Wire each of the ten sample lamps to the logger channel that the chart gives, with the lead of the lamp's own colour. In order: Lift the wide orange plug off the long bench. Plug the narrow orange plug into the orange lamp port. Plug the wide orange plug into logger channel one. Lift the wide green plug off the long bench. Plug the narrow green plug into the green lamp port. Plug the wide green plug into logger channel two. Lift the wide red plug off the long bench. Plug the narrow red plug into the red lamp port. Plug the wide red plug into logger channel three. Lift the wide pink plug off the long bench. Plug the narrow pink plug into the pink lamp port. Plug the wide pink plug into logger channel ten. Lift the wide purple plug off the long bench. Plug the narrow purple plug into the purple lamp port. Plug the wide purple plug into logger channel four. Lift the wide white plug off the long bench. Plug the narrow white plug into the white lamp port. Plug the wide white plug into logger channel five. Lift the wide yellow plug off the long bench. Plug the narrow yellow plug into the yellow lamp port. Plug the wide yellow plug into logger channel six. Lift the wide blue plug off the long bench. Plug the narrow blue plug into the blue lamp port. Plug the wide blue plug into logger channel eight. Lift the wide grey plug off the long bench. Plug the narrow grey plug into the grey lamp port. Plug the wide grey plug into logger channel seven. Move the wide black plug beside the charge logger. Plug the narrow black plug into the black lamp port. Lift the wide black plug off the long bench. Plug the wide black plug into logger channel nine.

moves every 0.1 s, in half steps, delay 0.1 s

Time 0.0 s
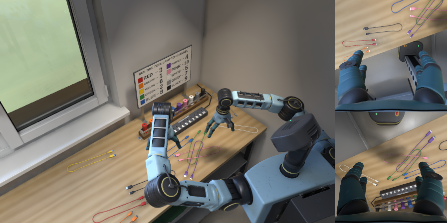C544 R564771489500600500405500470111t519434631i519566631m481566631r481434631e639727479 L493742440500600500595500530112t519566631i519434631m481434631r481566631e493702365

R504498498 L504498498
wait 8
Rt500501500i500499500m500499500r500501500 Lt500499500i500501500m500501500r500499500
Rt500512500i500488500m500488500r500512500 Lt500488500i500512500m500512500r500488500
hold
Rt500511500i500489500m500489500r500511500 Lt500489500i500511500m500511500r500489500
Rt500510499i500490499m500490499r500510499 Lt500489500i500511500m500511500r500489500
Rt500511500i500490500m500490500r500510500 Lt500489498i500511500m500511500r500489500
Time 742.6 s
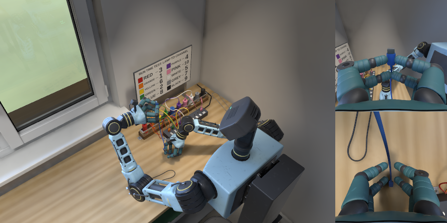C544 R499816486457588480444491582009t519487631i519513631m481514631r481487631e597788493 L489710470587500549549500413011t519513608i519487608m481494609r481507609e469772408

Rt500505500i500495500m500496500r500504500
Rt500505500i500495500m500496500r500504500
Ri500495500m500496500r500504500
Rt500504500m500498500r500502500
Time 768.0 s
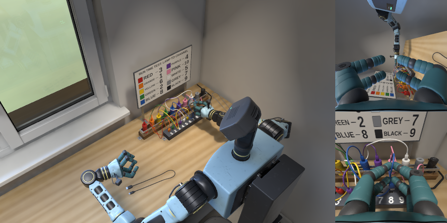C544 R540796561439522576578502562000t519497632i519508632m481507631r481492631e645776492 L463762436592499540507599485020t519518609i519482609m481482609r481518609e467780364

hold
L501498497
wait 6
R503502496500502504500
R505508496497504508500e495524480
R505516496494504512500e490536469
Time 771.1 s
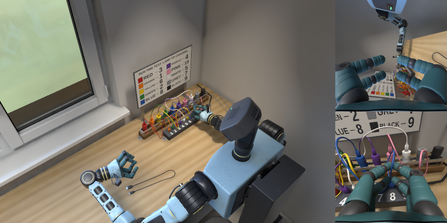C544 R540805562440519578580510559000t519497632i519508632m481507631r481491631e636792477 L463762436592499540507599485020t519518609i519482609m481482609r481518609e467780364

R502504499e498506492
R502500499e498506490
R504498498e497506488
hold
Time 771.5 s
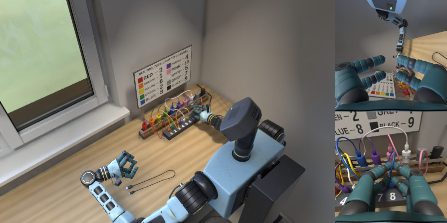C544 R540805562440520578580510559000t519497632i519508632m481507631r481492631e636792476 L463762436592499540508599485020t519518609i519482609m481482609r481518609e467780364

hold
hold
hold
Rm500483491r500516492
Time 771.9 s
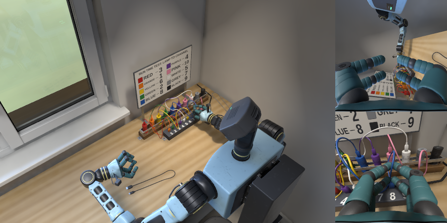C544 R540804562440520578580510559000t519497632i519508632m481507631r481492631e636793475 L463762436592499540508599485020t519518609i519482609m481482609r481518609e467780364

Rt500507496i500486493m500489494r500511495
Rt500496498i500498497m500499498r500501498
Rt500489499i500506498m500507499r500494500
R502500499t500489499i500508499m500508500r500493500
Ri500507500m500508500r500493500
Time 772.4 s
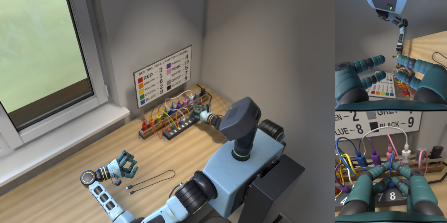C544 R540804562440520578580510559000t519493631i519508631m481509631r481490630e636793475 L463762436592499540508599485020t519518609i519482609m481482609r481518609e467780364

Rm500504501r500497501
hold
hold
Rm500499500
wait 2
R505496496
R508494489e503504488
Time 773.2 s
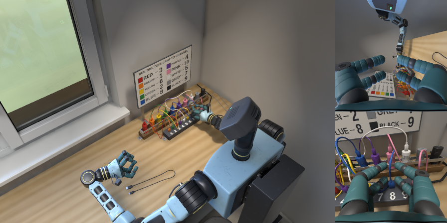C544 R540805562440520578580510559014t519485631i519515631m481515631r481485631e636793475 L463762436592499540507599485020t519518609i519482609m481482609r481518609e467780364

R518488478e512506474
R528482465
R540476450
R550468443500502500500
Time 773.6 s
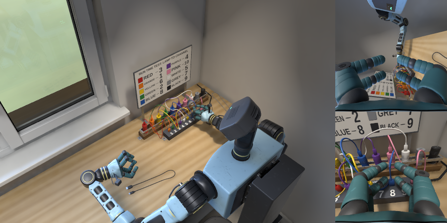C544 R542803559440520577580510559014t519485631i519515631m481515631r481485631e638793472 L463762436592499540508599484020t519518609i519482609m481482609r481518609e467780364

R557460448491508495500
R558452464481514487500e557458513
R554444488467518476500e548438568
R548442508454516464500
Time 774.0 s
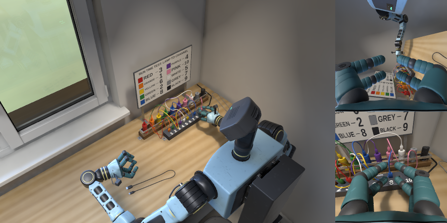C544 R550798551443524578582510556014t519485631i519515631m481515631r481485631e646790467 L463762436592499540507599485020t519518609i519482609m481482609r481518609e467780364

R541444521447508454500
R538448524447500448500
R531456519455494453500
R526464512467492463500
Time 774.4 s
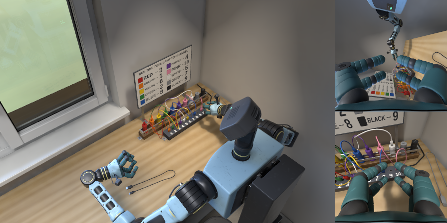C544 R557790553456554572587506549014t519485631i519515631m481515631r481485631e650778485 L463762436592499540508599484020t519518609i519482609m481482609r481518609e467780364

R516478506479492479500
R510488502489496490500
hold
hold
